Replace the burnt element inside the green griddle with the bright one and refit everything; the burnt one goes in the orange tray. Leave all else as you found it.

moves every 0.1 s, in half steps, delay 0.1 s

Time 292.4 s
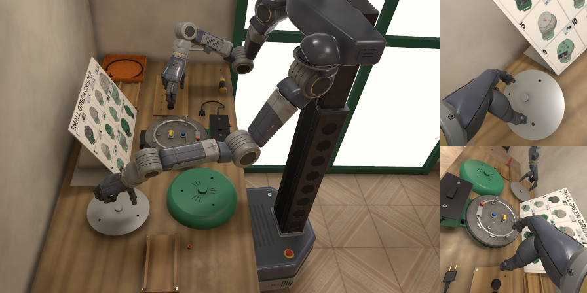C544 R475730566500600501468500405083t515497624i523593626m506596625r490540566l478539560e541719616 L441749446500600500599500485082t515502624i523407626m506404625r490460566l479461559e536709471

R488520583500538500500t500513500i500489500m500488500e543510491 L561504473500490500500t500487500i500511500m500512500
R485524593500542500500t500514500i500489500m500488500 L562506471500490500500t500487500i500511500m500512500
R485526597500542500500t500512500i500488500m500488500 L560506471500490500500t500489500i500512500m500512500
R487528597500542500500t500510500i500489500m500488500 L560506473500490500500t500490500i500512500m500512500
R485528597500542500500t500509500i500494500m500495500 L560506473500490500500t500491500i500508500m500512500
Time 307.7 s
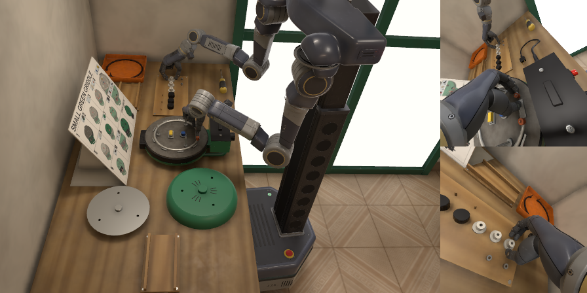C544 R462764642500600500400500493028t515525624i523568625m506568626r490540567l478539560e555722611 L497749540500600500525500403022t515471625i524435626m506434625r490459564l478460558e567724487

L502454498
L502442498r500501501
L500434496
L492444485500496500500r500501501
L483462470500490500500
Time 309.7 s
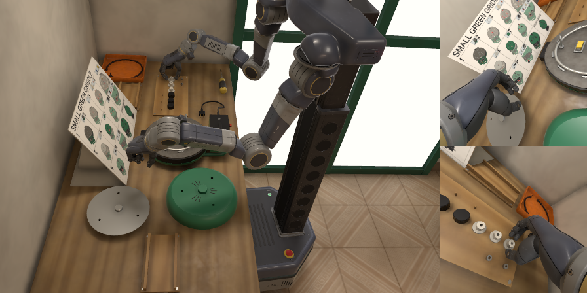C544 R462764642500600500400500493028t515525624i523568625m506568626r490540567l478539560e555722611 L454739473501600501588499453022t515471625i524435626m506434625r490460566l478461559e543715475

L448534413500468502500
L453532420500470502500
L458526431498474502500
L468518448498480502500
L480512467500486502500
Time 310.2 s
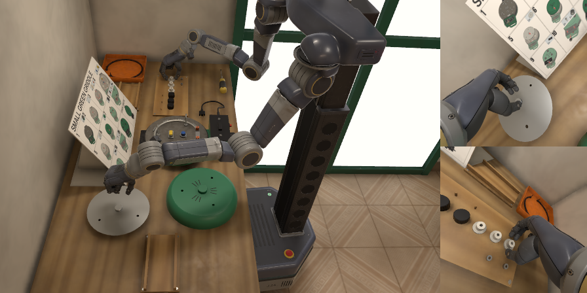C544 R462764642500600500400500493028t515525624i523568625m506568626r490540567l478539560e555722611 L441747452501600500597499477022t515471625i524435626m506434625r490460566l478461559e536709471

L492506485
L500500496498498502500
hold
hold
hold
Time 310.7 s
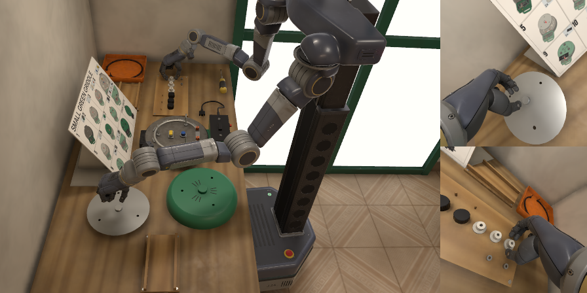C544 R462764642500600500400500493028t515525624i523568625m506568626r490540567l478539560e555722611 L438749448500600500599500483022t515471625i524435626m506434625r490460566l478461559e534708470

hold
L500500502
hold
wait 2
Rt500504500i500496500m500494499 Lt500506500i500494500m500494500
hold
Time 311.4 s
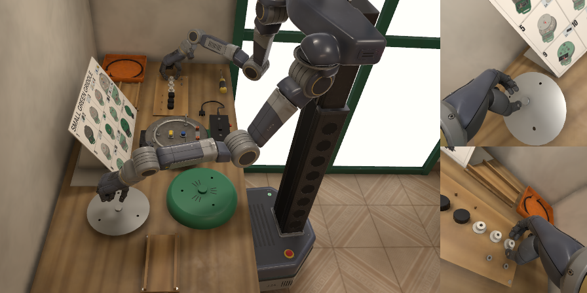C544 R462764642500600500400500493027t515526624i523567625m506567625r490540567l478539560e555722611 L438749448500600500599500483024t515472625i524433626m506433625r490460566l478461559e534707470

Rt500504500i500496500m500495500
Rt500503500i500496500m500496500
Rt500503500i500496500m500496500
Rt500503500i500496500m500495500
Rt500503500i500496500m500496500
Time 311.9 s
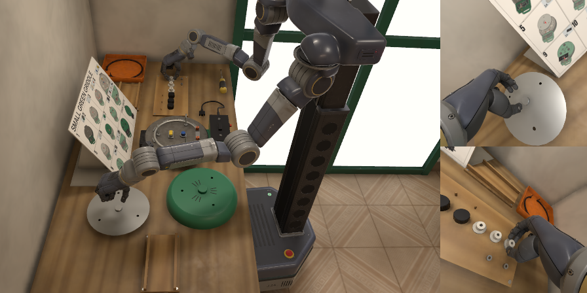C544 R462764642500600500400500493014t515531624i523561625m506559625r490540567l478539560e555722611 L438749448500600500599500483033t514477625i524429626m506428625r490460566l478461559e534707470

Rt500503500i500496500m500495500
Rt500499500i500495500m500501500
Rt500501500i500499500m500499500
Rt500507498i500499499m500497498r500500499l501500499
R502498500t501513497i499497499m500494498r500500497l501500497
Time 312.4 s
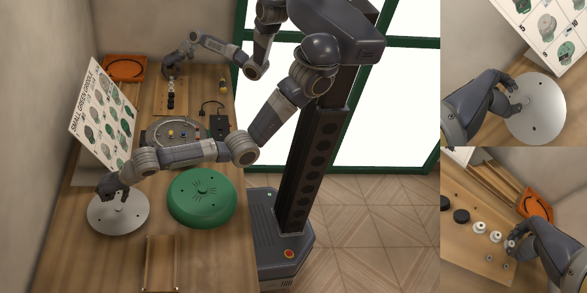C544 R462764642500600500400500493012t515530625i524558626m506557626r490540567l478539560e555722611 L438749448500600500599500483033t514477625i524429626m506428625r490460566l478461559e534707470

R502484500t501510497m500496498
R502468500t501509497i499495498m500495498r500500497l501500497
R503454494r500500497l501500497
R502448486500498500500r500500497
R502454468500496500500t501509498r500500497l500500498
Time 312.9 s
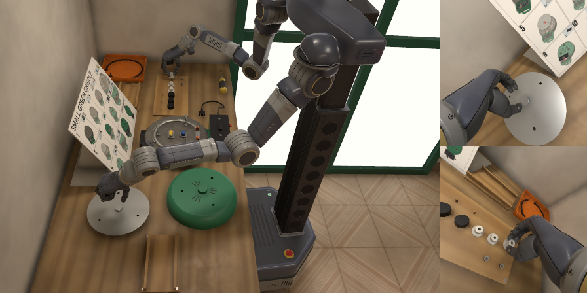C544 R462757641500600500400500492010t515533624i524558625m507557625r490540562l480539555e555722612 L438749448500600500599500483033t514477625i524429626m506428625r490460566l478461559e534707470

R502464448500494500500r500500497l500500498
R501468424500490500500
R501464403500488500500i499496499r500501498l500501498
R502462394500486500500e504504486
R502460392500486500500t500510497r499501498e500502496
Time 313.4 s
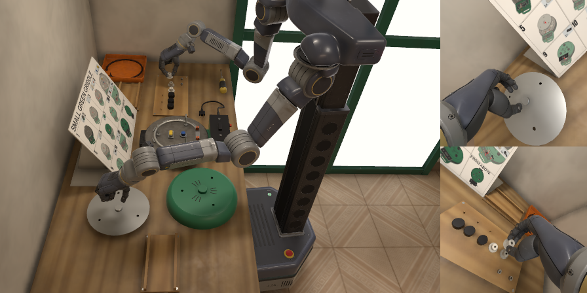C544 R462746622500600500401500484010t516533624i524558625m507556625r491540558l479540552e555723608 L438749448500600500599500483033t514477625i524429626m506428625r490460566l478461559e534707470

R503460390498486500500t500512496i499494498m499494497l500501499
R501460389498484500500t501513496r500501499
R501460389500484500500
R501458389500486500500i498493497r500502499l500501500
R503462390498486500500
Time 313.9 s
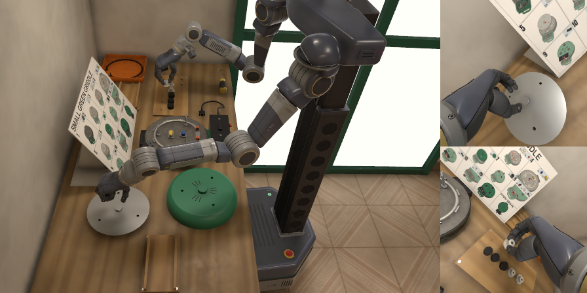C544 R461734588500600501405500469009t516533624i524558625m506556625r490542556l478541551e550723609 L438749448500600500599500483033t514477625i524429626m506428625r490460566l478461559e534708470

R503466390498486500500
R501476387500486500500t500508498i499496499m500496498e440482517
R501486385500486500500e436480511
R501494383498486502500t500509497e434480496
R501498385498486502500t500511497i499494498m500495498
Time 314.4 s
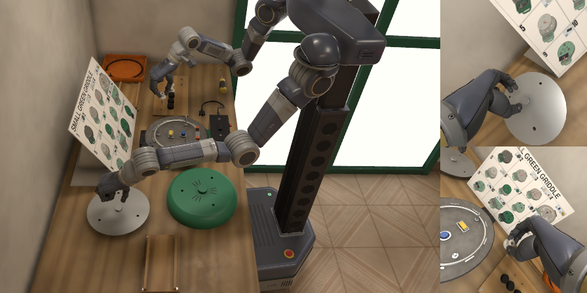C544 R461729555500600500410500456010t515533624i523558625m506556625r490543556l478542551e534718611 L438749448500600500599500483033t514477625i524429626m506428625r490460566l478461559e534708470

R502498394500486500500t501512496m500494497
R501498407498488500500t501513496i499493497
R502506430498492500500
R504516450498494502500
R501524472498496502500i499494498
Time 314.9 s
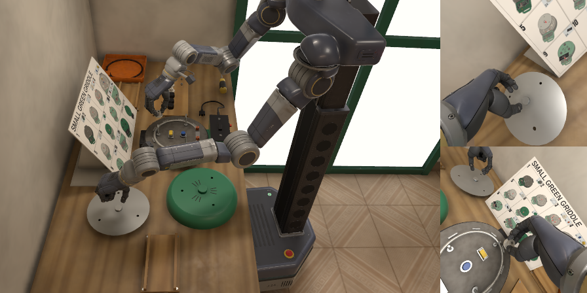C544 R461730532500600500415500447009t515533624i523558625m506556625r490543556l478542551e522714605 L438749448500600500599500483033t514477625i524429626m506428625r490460566l478461559e534708470

R501530492500498500500
R502520500
hold
hold
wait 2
R502508502
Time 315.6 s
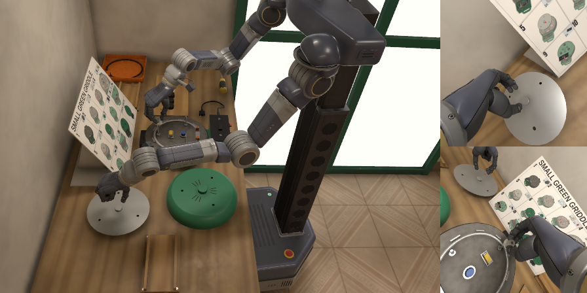C544 R461735531500600500415500447009t515533624i524558625m506556625r490543556l478542551e523715604 L438749448500600500599500483033t514477625i524429626m506428625r490460566l478461559e534708470

R502518502
R504518502
R502512502
R502506502
hold
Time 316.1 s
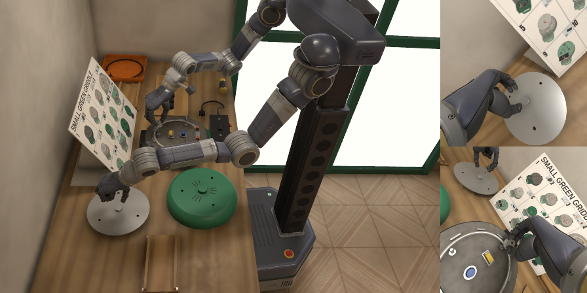C544 R461738531500600500415500447009t515533624i524558625m506556625r490543556l478542551e525716604 L438749448500600500599500483033t514477625i524429626m506428625r490460566l478461559e534708470

hold
hold
R502510500
R502524500
R502534502e514504504
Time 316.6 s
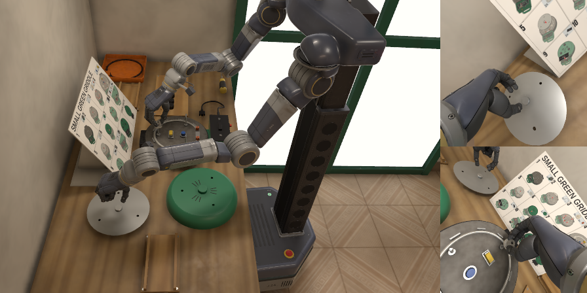C544 R461740531500600500415500447009t515533624i524558625m506557625r490543556l478542551e527717604 L438749448500600500599500483033t514477625i524429626m506428625r490460566l478461559e534708470

R502538502e516506504
R502534502e514506502
R502522500e508504501
R502510500e504502500
hold
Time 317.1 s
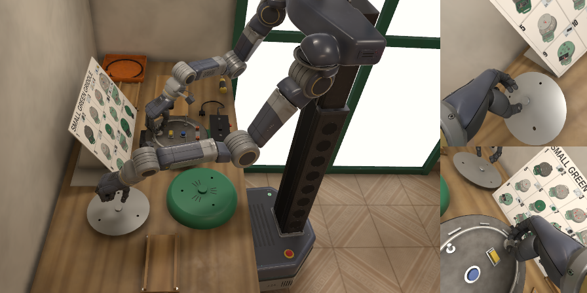C544 R461749531500600500415500447009t515533624i524558625m506557625r490543556l478542551e530718605 L438749448500600500599500483033t514477625i524429626m506428625r490460566l478461559e534708470

hold
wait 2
Rt500506498i499497499m500497499
Rt501500500i500499500m500499500
Rt500499500i500502500m500502500
Rt500498500i500503500m500503500
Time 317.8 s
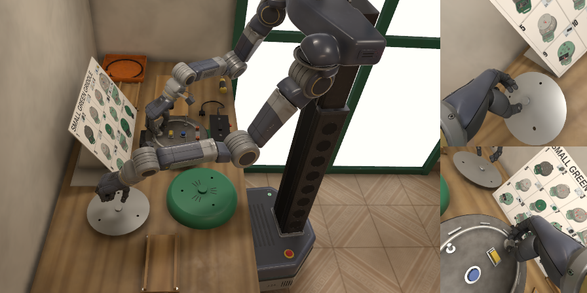C544 R461749531500600500415500447012t516532624i524559625m506557625r490543556l478542551e530718605 L438749448500600500599500483033t514477625i524429626m506428625r490460566l478461559e534708470

Rt500497500i500504500m500504500
Rt500493500i500508500m500510500r500499502l500499501
Rt500495500r500497503l500500503
Rr500498506l500499504
R502488502r500499504l501497504
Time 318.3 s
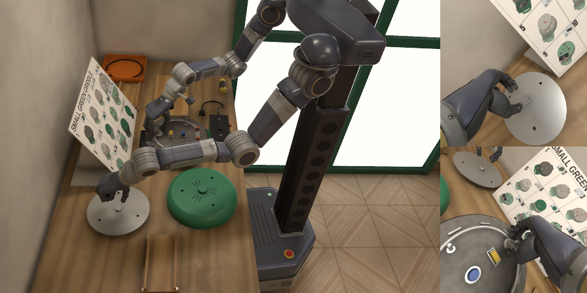C544 R461749531500600500415500447027t515526624i524568625m506568625r490540559l478541554e530718605 L438749448500600500599500483033t514477625i524429626m506428625r490460566l478461559e534708470

R502472502l501498505
R502454500r500500502
R502442500r500500502
R501438506r500500502l500500502
R503440512500502500500r500500502e473484507
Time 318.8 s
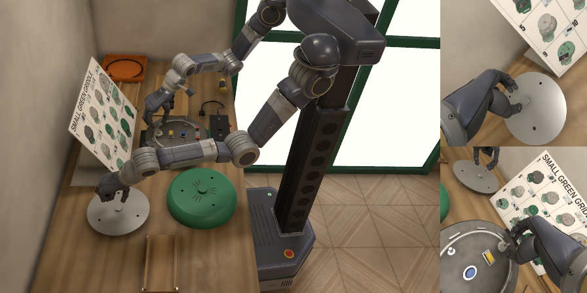C544 R461736531500600500415500447028t515525624i524568625m506568625r490540564l479539559e525715605 L438749448500600500599500483033t514477625i524429626m506428625r490460566l478461559e534708470

R504458533500506500500r500500502e492494515
R504480555500508500500r500500502
R503494581500510500500
R503500601500512500500
R505504613500516500500
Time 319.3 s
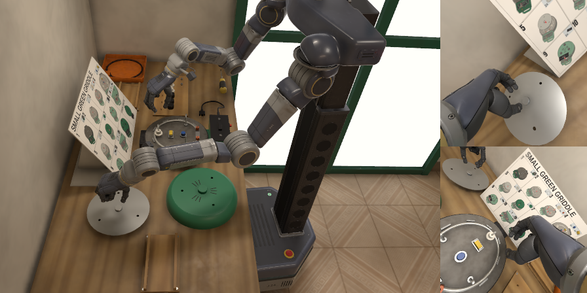C544 R461731546500600500412500453028t515525624i524568625m506569625r490540566l478539560e529717608 L438749448500600500599500483033t514477625i524429626m506428625r490460566l478461559e534708470

R504506619500516500500
R504510621500516500500e562516501
R504516621502516500500e557512494
R504526619502516498500
R503534617500516498500
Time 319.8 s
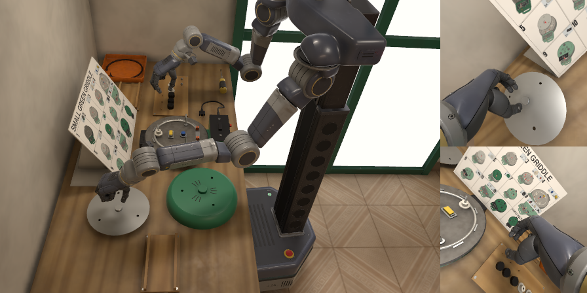C544 R462735582500600500405500469028t515525624i524568625m506569625r490540566l478539560e551723607 L438749448500600500599500483033t514477625i524429626m506428625r490460566l478461559e534708470

R503538615500518500500
R505538615502518500500
R505538615502516500500
R503538615500516500500
R504534607500516500500
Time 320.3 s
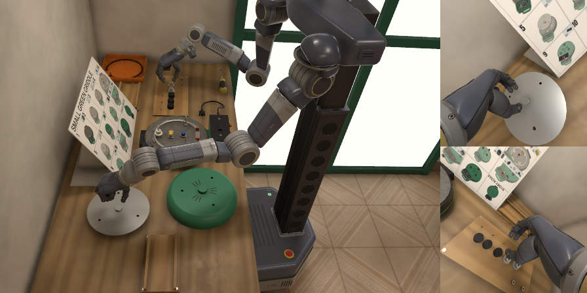C544 R463745612500600499401500483028t515525624i524568625m506569625r490540566l478539560e557724603 L438749448500600500599500483033t514477625i524429626m506428625r490460566l478461559e534708470

R503530595502514500500
R504522571502510500500e497496522
R503514547502506500500
R501506522
R502500504500502500500
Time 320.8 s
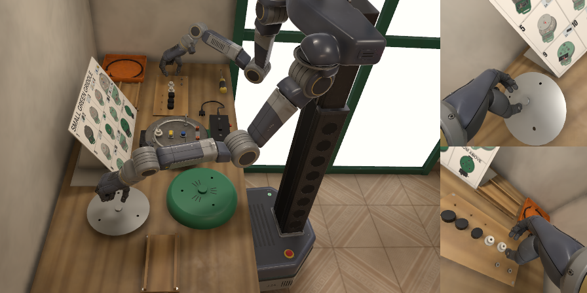C544 R463752632500600500400500493028t515525624i524568625m506569625r490540566l478539560e557723608 L438749448500600500599500483033t514477625i524429626m506428625r490460566l478461559e534708470

R502498498
hold
hold
R500512500
R498528500
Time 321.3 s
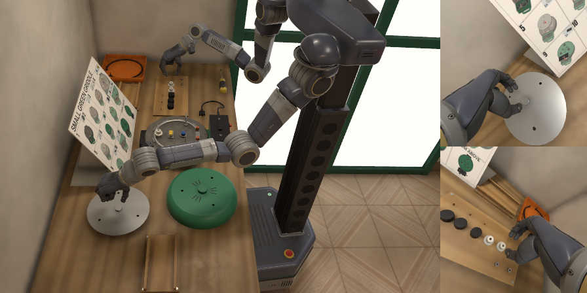C544 R463752632500600500400500493028t515525624i524568625m506569625r490540566l478539560e556723608 L438749448500600500599500483033t514477625i524429626m506428625r490460566l478461559e534708470

R500542498
R500548498
R500540500
R502526500
R502512498
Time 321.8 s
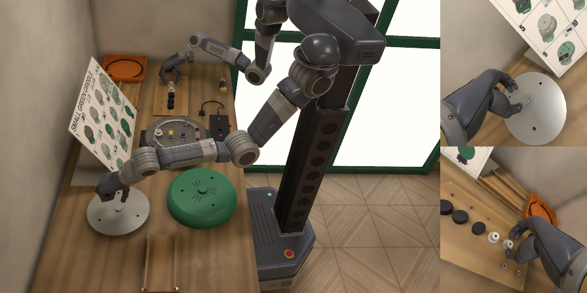C544 R462763632500600500400500493028t515525624i524568625m506569625r490540566l478539560e557724605 L438749448500600500599500483033t514477625i524429626m506428625r490460566l478461559e534708470

hold
hold
R502498500
Rt500503500i500497500m500496500
Rt500504500i500496500m500495500
Rt500504500i500496500m500495500
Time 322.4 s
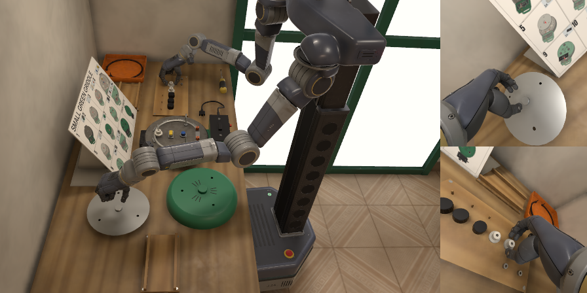C544 R463764632500600500400500493023t515528624i524566625m506565625r490540566l478539560e558724605 L438749448500600500599500483033t514477625i524429626m506428625r490460566l478461559e534708470

Rt500504500i500496500m500495500
Rt499503500i500496500m500495500
Rt499503500i500496500m500495500
Rt500503500i500495500m500495500
Rt500501500i500495500m500497500
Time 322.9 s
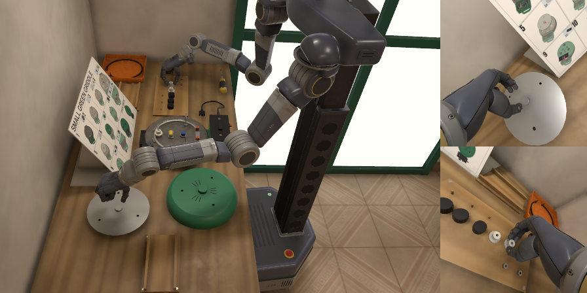C544 R463764632500600500400500493013t515532624i524559625m506559626r490540566l478539560e558724605 L438749448500600500599500483033t514477625i524429626m506428625r490460566l478461559e534708470

Rt500499500i500495500m500500499
R502500500t500501500i500498500m500498499
Rt501508498i499499499m500496498r500500499l500500499
Rt501513496i499497498m500494498r500500497l501500497
R502496500
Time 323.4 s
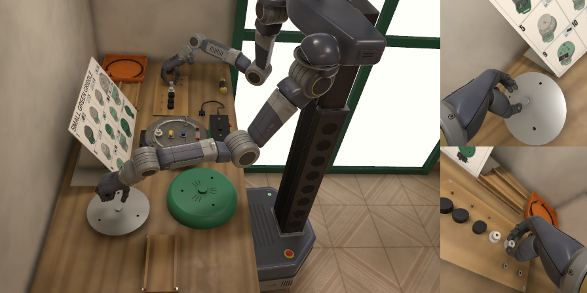C544 R463764632500600500400500493010t515532624i524557625m507557625r490540565l479539559e558724605 L438749448500600500599500483033t514477625i524429626m506428625r490460566l478461559e534708470

R502484500t501510497i499496498r500500497l501501497
R502468498i499495499m499494498r500500497l501500497
R503454494502498502500r500500497l500500498
R505448489500496500500i499494498m499493497r500500497l500500498
R509454471500490500500t500510497r500500497l500500498
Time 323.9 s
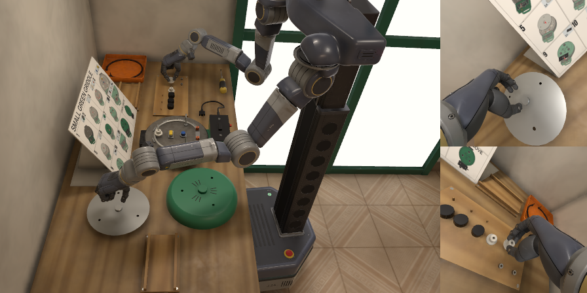C544 R463755631500600500400500492009t516533624i524557625m506557626r490540560l479539555e557724606 L438749448500600500599500483033t514477625i524429626m506428625r490460566l478461559e534708470

R512462451500484500500l500501498
R516464429500476500500i499496498r500501498l500501498
R522460416500472500500
R523458406498470500500
R523456402498466500500t501512497i498495499r499501499l500501499
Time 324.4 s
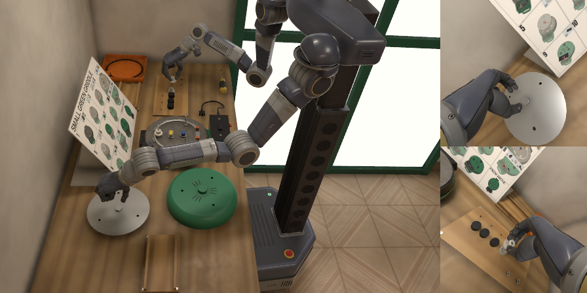C544 R467744611499600500405499470009t515533624i524557625m506557625r491541557l479541552e558724601 L438749448500600500599500483033t514477625i524429626m506428625r490460566l478461559e534708470

R526454400500466500500t501513496i498494498m500493496e499498508
R525454402500468500500r499501499
R523456404498468498500r500501499
R524458400498466498500t500513496r500502499
R524466398500466500500
